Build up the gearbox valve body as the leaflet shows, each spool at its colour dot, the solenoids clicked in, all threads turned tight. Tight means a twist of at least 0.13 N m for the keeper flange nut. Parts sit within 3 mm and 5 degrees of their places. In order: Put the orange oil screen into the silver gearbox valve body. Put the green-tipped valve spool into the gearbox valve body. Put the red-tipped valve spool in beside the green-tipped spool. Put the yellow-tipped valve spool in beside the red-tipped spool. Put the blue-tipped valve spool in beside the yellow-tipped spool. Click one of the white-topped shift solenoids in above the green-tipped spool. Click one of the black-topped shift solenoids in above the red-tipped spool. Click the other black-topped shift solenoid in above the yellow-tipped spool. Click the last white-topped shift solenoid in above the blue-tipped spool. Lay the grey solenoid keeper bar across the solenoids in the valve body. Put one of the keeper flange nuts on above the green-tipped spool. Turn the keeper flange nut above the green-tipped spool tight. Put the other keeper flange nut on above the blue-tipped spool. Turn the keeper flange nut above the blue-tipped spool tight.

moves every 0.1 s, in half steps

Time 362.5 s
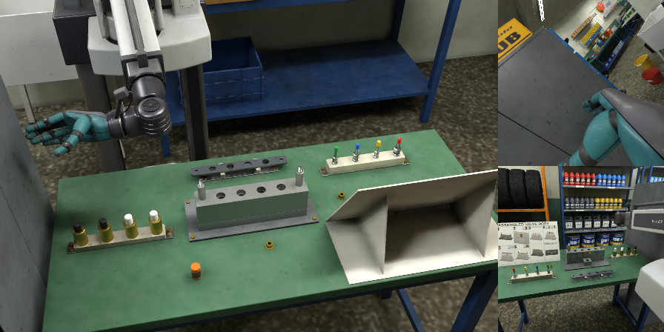C542 R392671461434503425425507566093t515490622i521603619m504605623r487605619l472601598e440667504

R499500497
Rm500499500
Ri498500500m500485501r500493502l500498501
Ri496500500m500461494r500464501l501481507
Ri495500500m501442477r501442485l504457503
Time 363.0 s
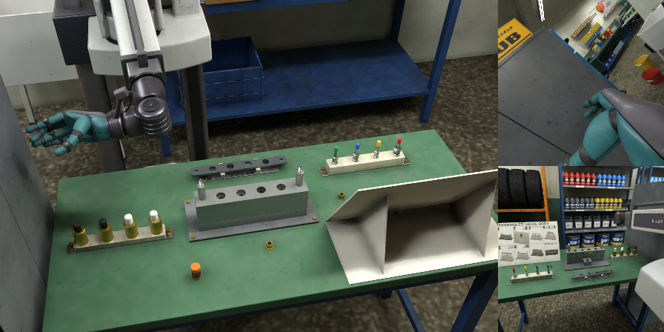C542 R392671461434503425425507566085t515490622i518603619m504578621r487583623l472590603e441667504

Rm502449466r503439464l509440482
Rm502471471r504462462l509452467
Rr503484472l507474470
Rm501497493l503493484
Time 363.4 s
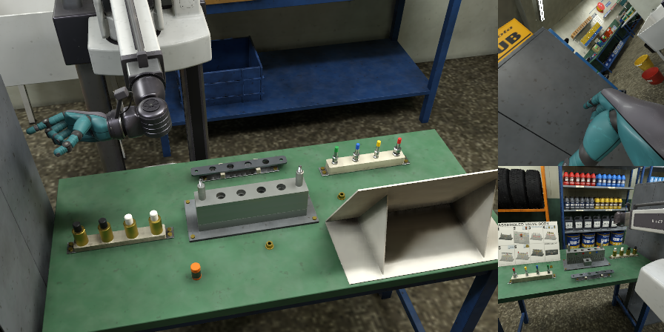C542 R392671461434503425425507566065t515490622i516603619m506537589r491532582l481533574e441667504

Rr500499494
R504502497t500504500i499497501l501500498
R509506496t500508500i499494502
R510506494t500510500i499491503
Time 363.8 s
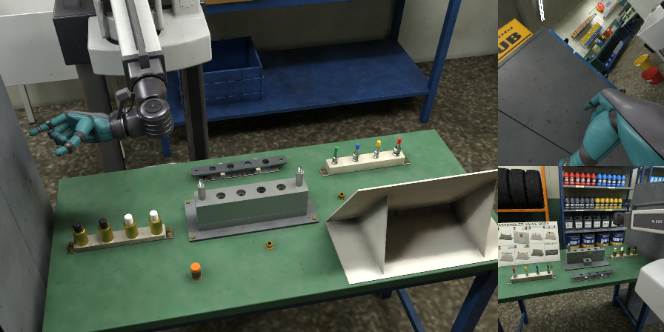C542 R394672461434503425425507566057t515496622i515599620m507537587r491532579l481533571e441668504

Rt500510499i500490502
Rt500510496i500490497
Rt500511489i500490491
Rt500510487i500490486
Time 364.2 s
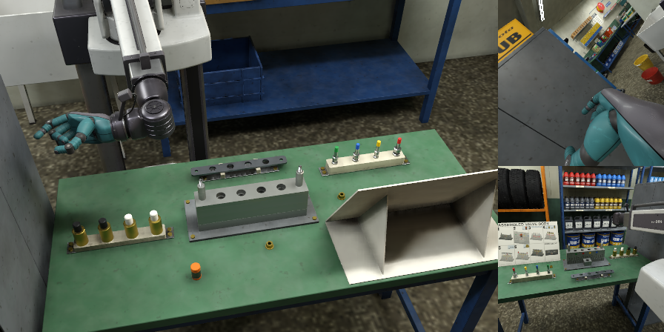C542 R394672461434503425425507566036t515510615i515585616m507536587r491532579l481533571e442668504

Rt501510489i501490487
Rt501509493i502490492
R497500496t501510495i501494497
Rt501505497
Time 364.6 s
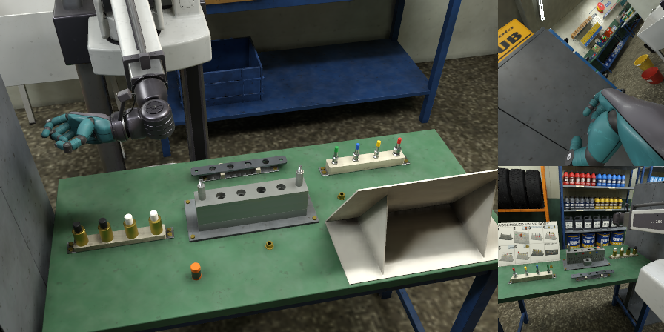C542 R394672461434503425425507566019t517521605i517575606m507536587r491532579l481533571e442668504

Rt501504498i501497499
Rt500504499i501493498m500499499r500499498l501499499
Rt500501500i500498500m499500500r500500499l501500500
Rt500503499i500497499r500499499l501500499
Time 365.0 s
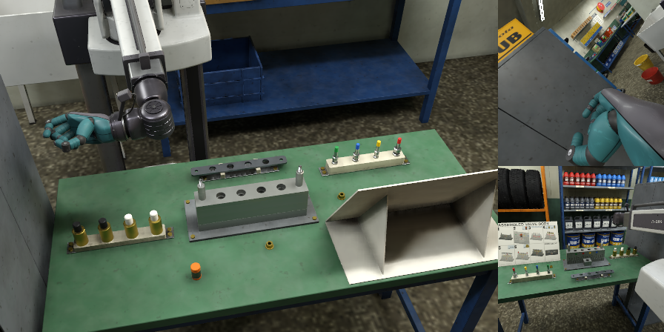C542 R394672461434503425425507566013t517525604i517571605m506536586r491531578l482532570e442668504

R500500491502498501500t500499500i500502501m500500501l500500501
R506498476505490503500
R515494458511482506500
R523492442515474510500
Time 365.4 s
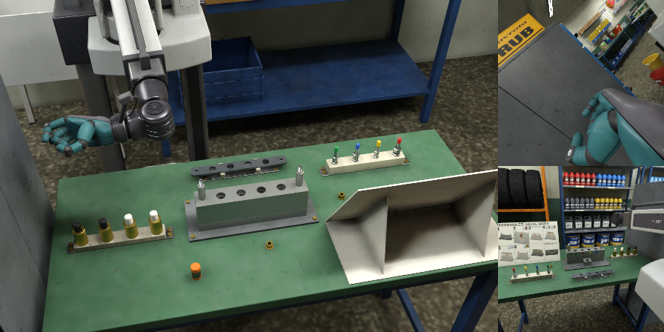C542 R397671454442506419419501559014t517524604i517572605m506536587r491531578l481532571e442668502

R535488424521464516500
R547486409525456522500
R563484400530448529500
R582484394534442538500
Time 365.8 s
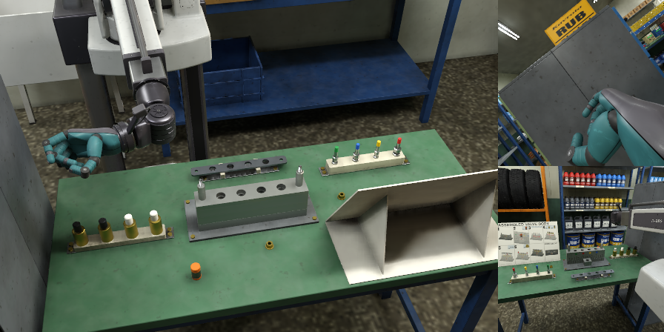C542 R410668433469516406407476526015t517524604i517572605m506536587r491531578l481532571e444667498

R602488395536436548500
R618494399537432555500
R632500411537430564500
R642510425536428575500
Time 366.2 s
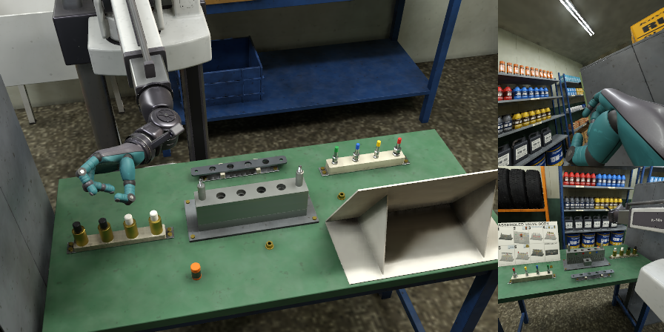C542 R438668413505537407428437471015t517524604i517572605m506536587r491531578l481532571e446666493

R648524441534426583500
R644538462528426585500
R638548481524424589500
R626558500520424592500
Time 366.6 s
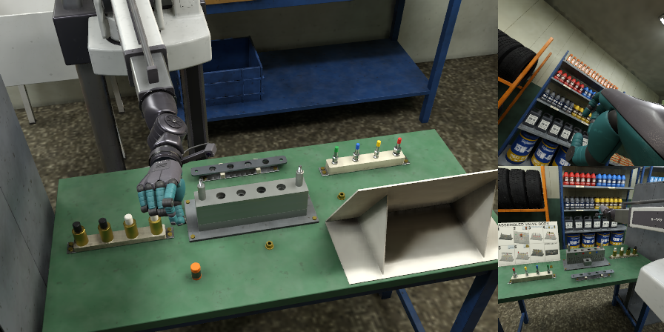C542 R469678407517563424503423437015t517524604i517572605m506536587r491531578l481532571e449666486

R610564514515426589500
R590566526513428583500
R573564538511426578500
R552566543509430570500
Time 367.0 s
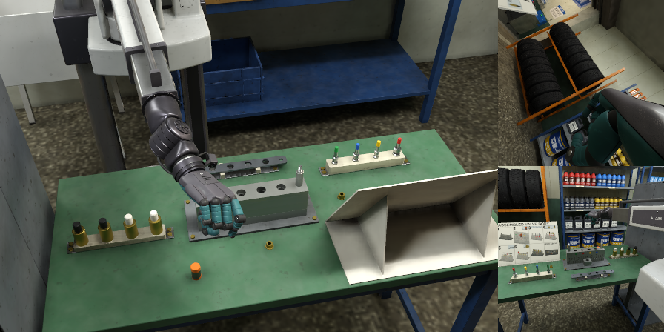C542 R487693414510577437575452453015t517524604i517572605m506536587r491531578l481532571e452664480

R533562544506434562500
R519554541506440553500
R509546539508448545500
R502538535507456538500
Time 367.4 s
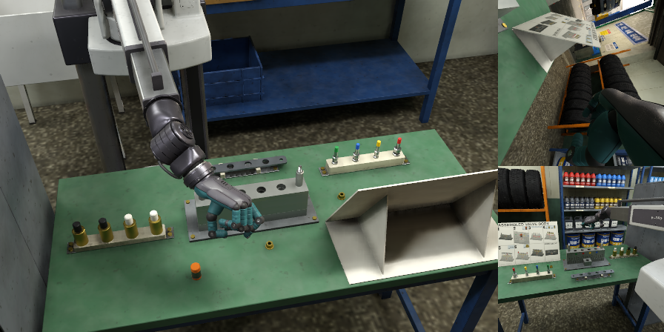C542 R491705423505582443599487490015t517524604i517572605m506536587r491531578l481532571e453663476

R497526528506464528500
R497518519505472521500
R496510512503484511500
R497504505503494504500
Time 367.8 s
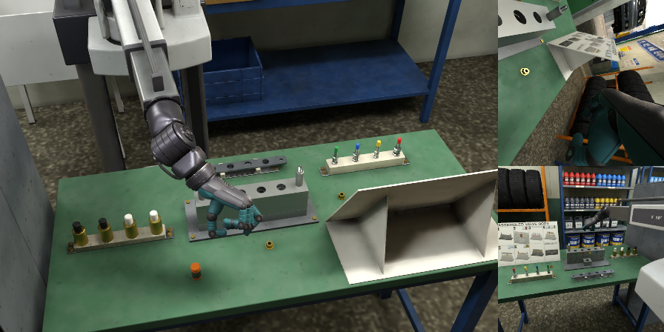C542 R490708427504584445600500506015t517524604i517572605m506536587r491531578l481532571e454662474

R497502501502498501500
hold
hold
hold
B497495500
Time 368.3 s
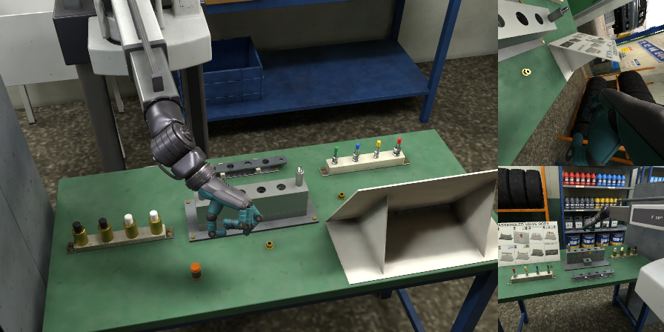C542 R490708427504584446600500507015t517524604i517572605m506536587r491531578l481532571e454662473

B492484500
B486472500
R493496501 B482465499
B481464499
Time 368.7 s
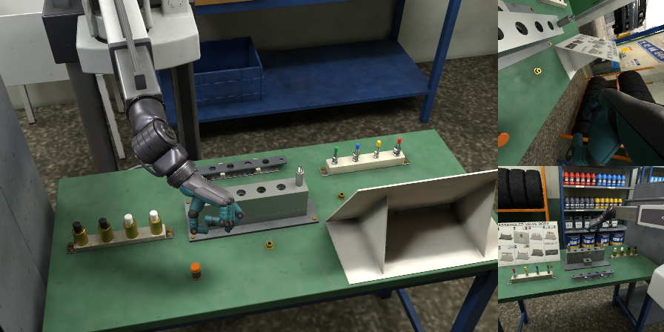C542 R478708430504584446600500507015t517524604i517572605m506536587r491531578l481532571e442662476

B484469500
B490480500
hold
hold
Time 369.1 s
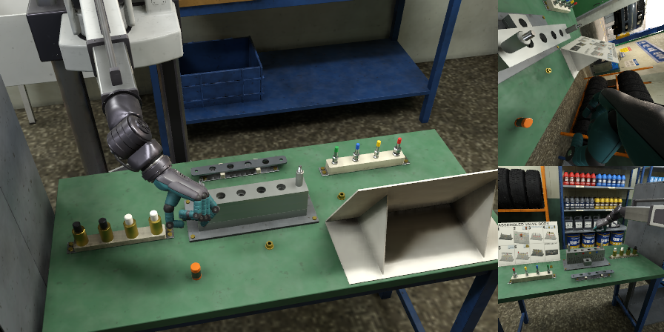C542 R468708433504584446600499507015t517524604i517572605m506536587r491531578l481532571e432662479

R504502497
hold
hold
hold
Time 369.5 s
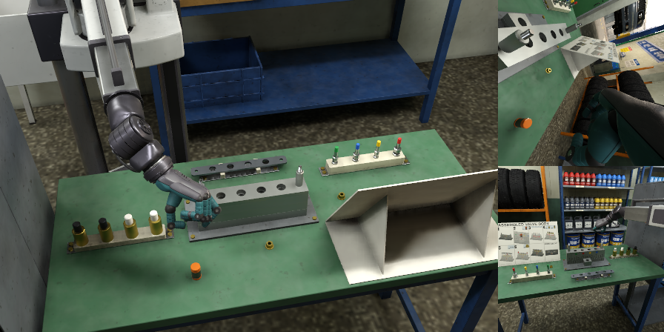C542 R468708433504584446600500507015t517524604i517572605m506536587r491531578l481532571e432662479

hold
R498520499500502500500
R496544500498506499500
R494574499496512500500
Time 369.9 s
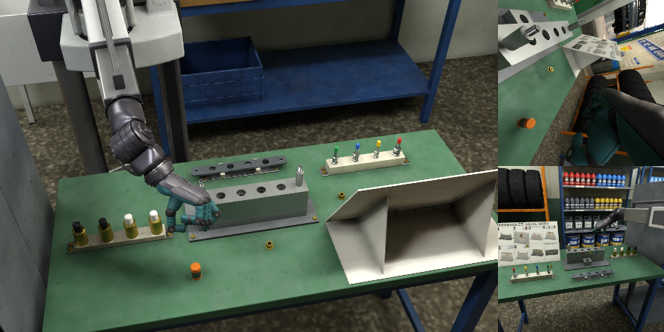C542 R468713433503584445600500505015t517524604i517572605m506536587r491531578l481532571e432666480

R491596500496518500500
R491602500496518500500
R493598501495516502500
R495574502495512502500
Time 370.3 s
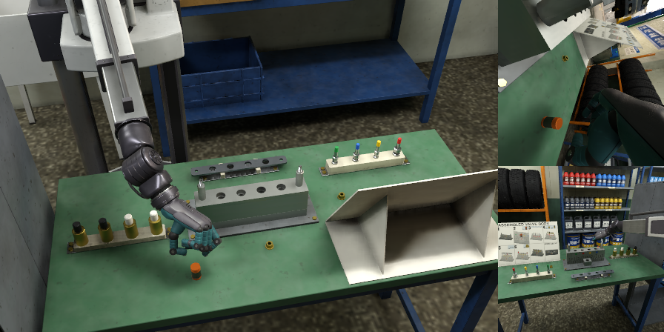C542 R467734433496582442600500492015t517524604i517572605m506536587r491531578l481532571e434685484

R496546500497508501500
R497520501
R498506499
hold
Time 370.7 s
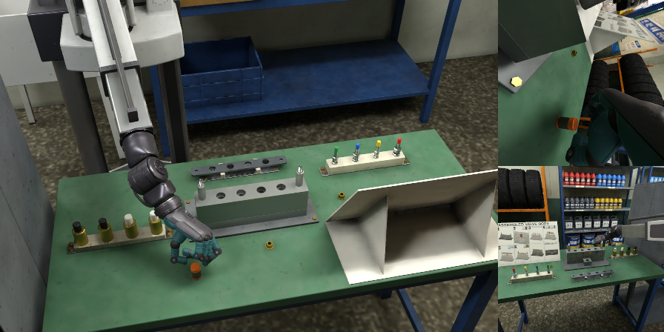C542 R466740433493581442599500489015t517524604i517572605m506536587r491531578l481532571e435690485

R498500499
hold
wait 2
R499510497t500503500i500496500
R499520497t500505500i500495500
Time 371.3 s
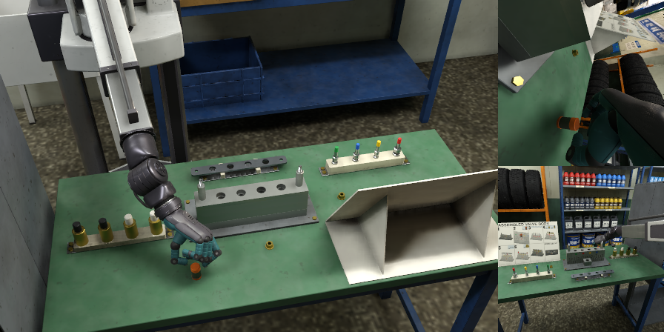C542 R466742433493581442599500489013t517525604i517570605m506536587r491531578l481532571e435691485

R499522497i500495500
R499516497i501495499
Rt501502500i501495499
Ri501495499
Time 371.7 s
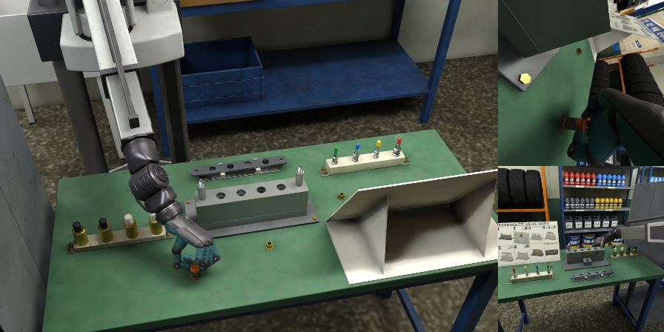C542 R466745433493581442599500489006t517529604i518564605m506536587r491531578l481532571e435694484

Rt500502500i500495499
Rt500500499i500499499m500500499r500500499l501500500
Rt500503498i500497498m500499497r500500497l502500497
Rt501505498i501496498m500498496r500499496l502499496
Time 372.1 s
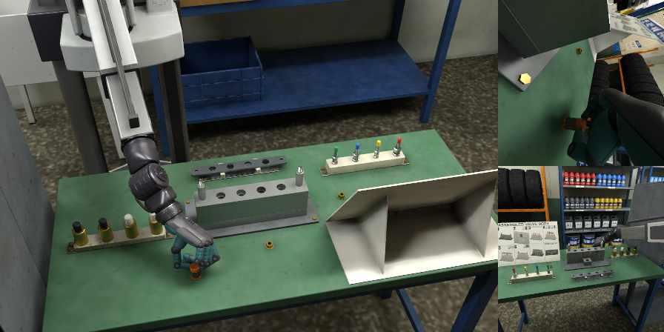C542 R466745433493581442599500489004t518530603i518563604m506535585r491531577l482532569e435694485

Rt500504498m500498496r500499496
Rt500505498i501493497m500498496r500499496l502500496
Rm500498496r500499496l502500496
Rm500499496r500499496l502500496
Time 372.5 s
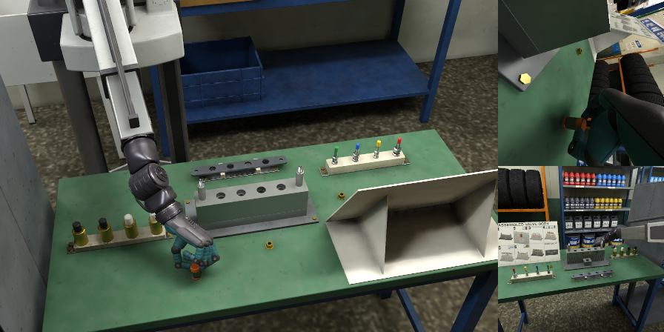C542 R466745433493581442599500489001t518531604i518563605m507533580r491529572l483531563e435694484

Rt500504498m500499496r500499496l501499496
Rm500499496r500499496l500499496
Rm500499496r500499496
R498490499m500499496r500499496l500500498
R498474499m500500496r500500496l501501498
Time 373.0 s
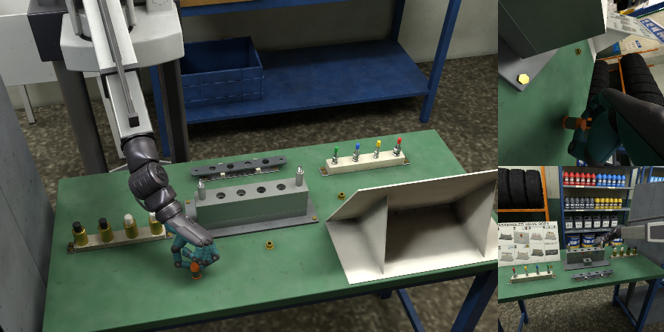C542 R466743433493581442599500489001t518531604i518563605m507531574r492528568l483530558e435693485

R500452500
R500432500
R498410499500498500500t499504498m500501498r500500497
R500390500500496500500
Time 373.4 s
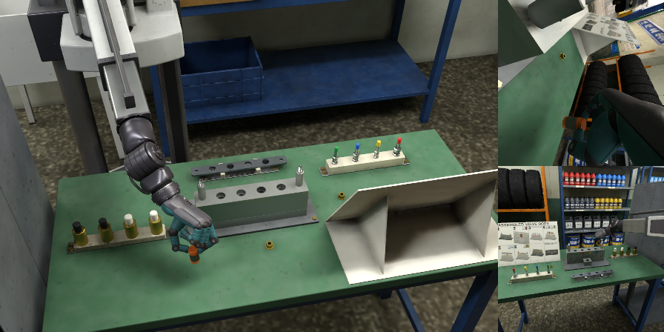C542 R466726433494581441599500490001t518531604i518563605m507532571r492528565l484531557e434681485

R506382505501496498500
R518386518501494498500
R541412542500492500500
R563444562500488500500
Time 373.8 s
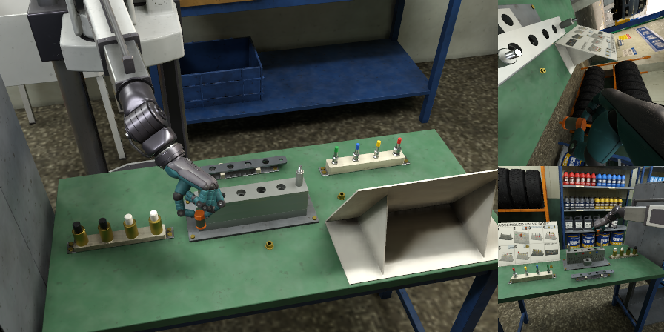C542 R473705440497581441600500495001t517531604i518563605m507533570r492528565l484531557e437661489

R571482580500484500500
R569508592500482500500
R558518602501482498500
R545518609501482498500
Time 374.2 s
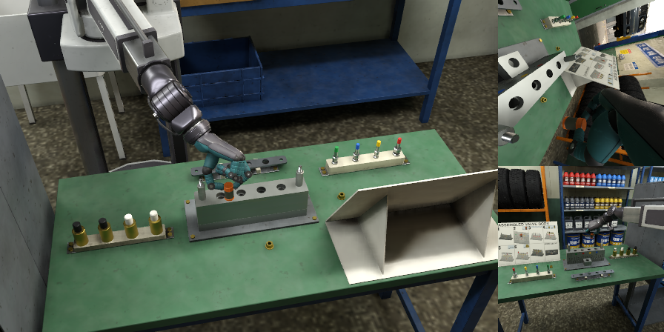C542 R487706461504581441600500508001t517531604i518563605m507533570r492528565l484531557e446660505

R533518614501482498500
R526520615500482500500
R523534613500482500500
R518552604503484499500
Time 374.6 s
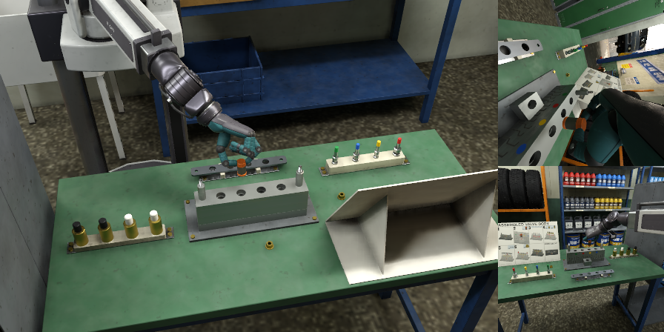C542 R494712486512580441598501520001t517531604i518563605m507533570r492528565l484531557e448664525

R512568576503490499500
R507578547503494499500
R502566521503496499500
R498544508
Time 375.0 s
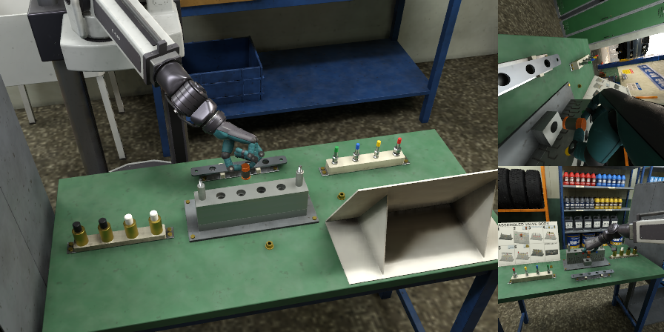C542 R495726495515581443597500524001t517531604i518563605m507533570r492528565l484531557e448676533

R497520501
R498506499
hold
hold
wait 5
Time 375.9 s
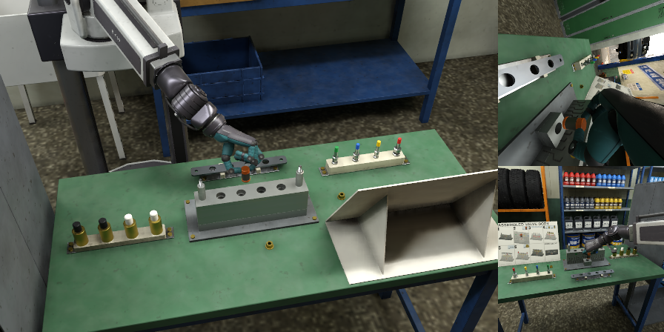C542 R495728495515581443597500525001t517531604i518563605m507533570r492528565l484531557e448678533

R500502491501500503500
R502504483
R505506478503500504500
R503510477503500504500
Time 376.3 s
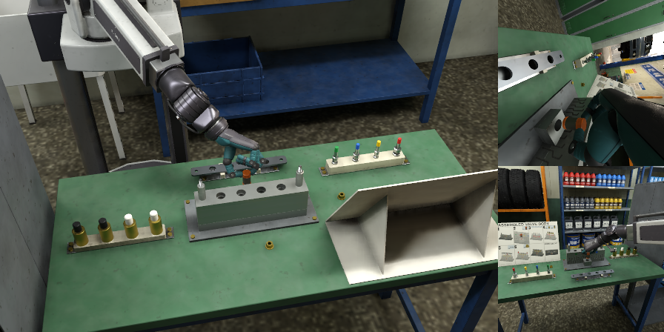C542 R496729492513582444597502525001t517531604i518563605m507533570r492528565l484531557e449678530

R501516480
R499518488502500501500
R498516495
R499516497
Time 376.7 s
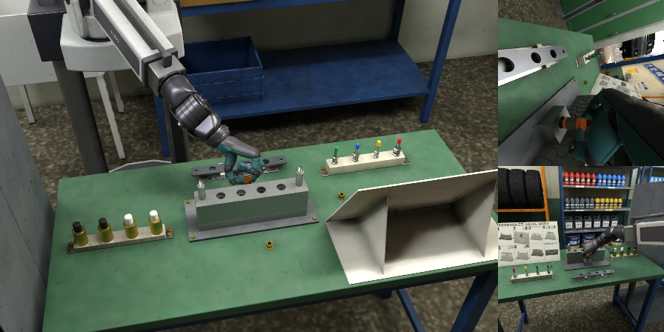C542 R496733490512583445597502525001t517531604i518563605m507533570r492528565l484531557e451681527

R498512499
R498508499
R499506497
R499504497
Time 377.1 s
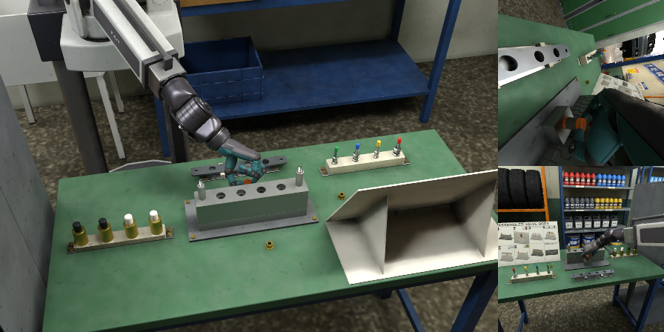C542 R497735490512583445597503525001t517531604i518563605m507533570r492528565l484531557e451683527

hold
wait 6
R496506498
R496514498
R499518497
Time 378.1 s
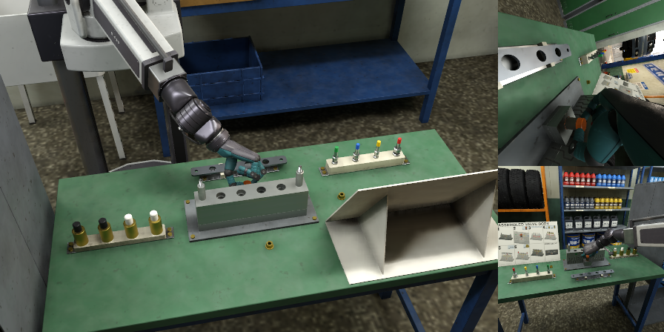C542 R496736490512583445597502525001t517531604i518563605m507533570r492528565l484531557e451684527

R499518497
R498514499
R498510499
hold
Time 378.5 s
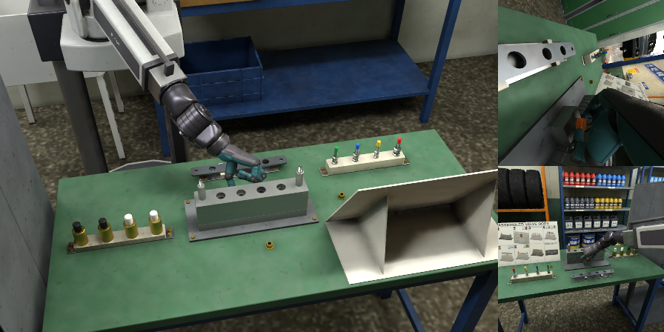C542 R497739490512583445597502525001t517531604i518563605m507533570r492528565l484531557e451687527

hold
hold
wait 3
Rt499503498i501495498
R496502498t500501499i500498499r500500499
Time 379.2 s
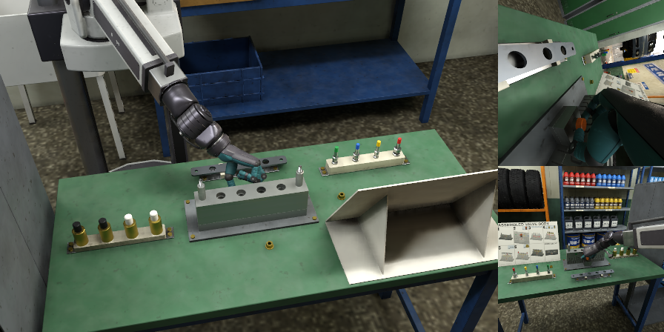C542 R497739490512583445597502525001t517531604i518563605m507533570r492528565l484531557e451687527

Rt500499500i500501500r500500501l499500500
Rr499500500l499500500
R499500497t500498500r500500499l501500500
Ri500501500r500500499l501500500
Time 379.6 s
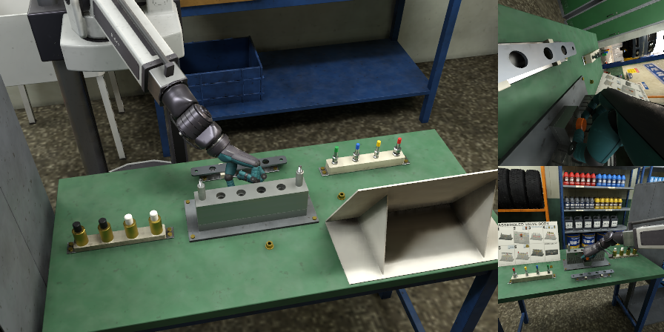C542 R496740490512583445597502525004t517530604i518565605m507533570r492528565l483531556e451687527

Rt500496501i499503500
Rt499494500i499506500m500500505r500500503l500500502
Rt500496500m500502509r500500505l499500508
Ri500502500m500502509r500502508l499500507
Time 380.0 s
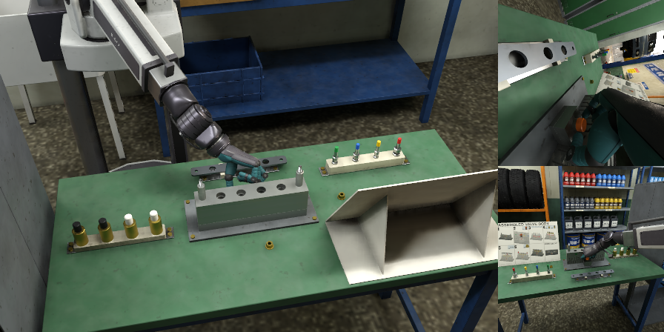C542 R496740490512583445597502525012t517525604i517571605m507533577r492528569l483531561e451687527

Rt500499500i500501500m500503509r500502507l499501509
R498496499i500501500m500502507r500501504l500501505
R498490499r499502504l500501506
R499478497r499501503
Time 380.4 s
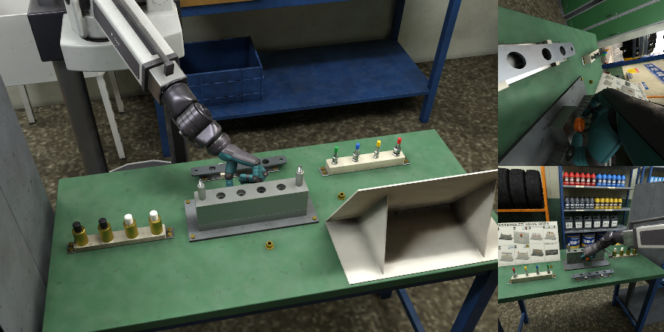C542 R496738490512583445597502525015t517524604i517572605m507536585r492531576l482532568e451686527

R503468499m499501502
R518460509502500501500l500501502
R539456520504500500500
R568462535507500499500m500500501
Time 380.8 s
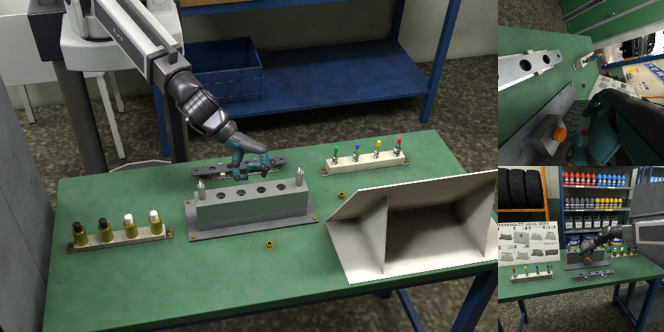C542 R503729494511584447597502525015t517524604i517572605m506536586r491531578l482532570e455679529

R592470545511500501500
R602480551512502502500
R602486551513502500500
R603488553514500498500
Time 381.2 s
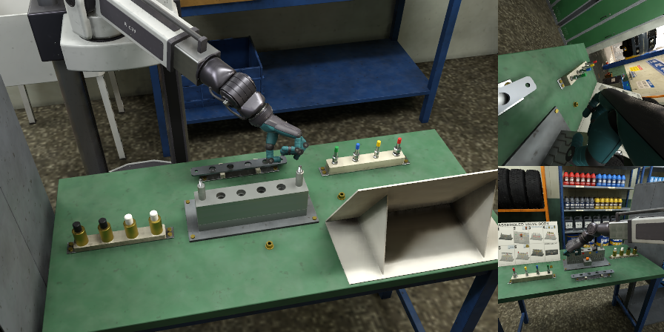C542 R525726505509588454597502523015t517524604i517572605m506536587r491531578l482532570e473674534

R603488553514500498500
R603490553513500500500
R602494551513500500500
R592504545512500499500
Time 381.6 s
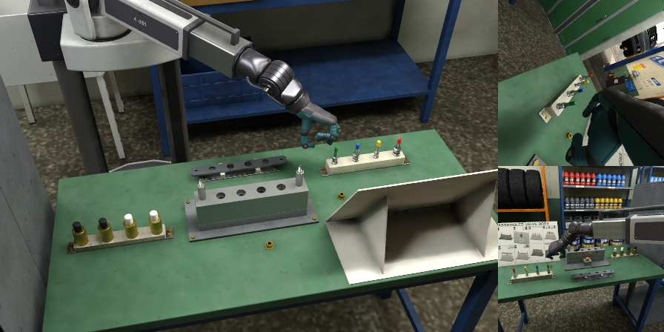C542 R547724517508593463597501523015t517524604i517572605m506536587r491531578l482532570e494672539

R576512539510500498500
R546520524505500498500
R523522512
R508514502
